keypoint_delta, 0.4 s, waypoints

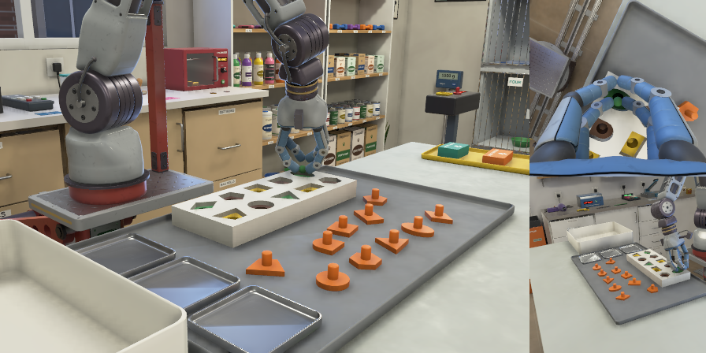R 81 253 1023, 8 94 33, 97 0 -22, 0, tips 18 -8 145, 18 7 145, -18 13 146, -18 -14 146. Base. Camera 318, 0 27 96, 100 -1 0

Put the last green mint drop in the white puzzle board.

R500500498482500506518500497t500490501i500512502m500506500r500495500 B500500500
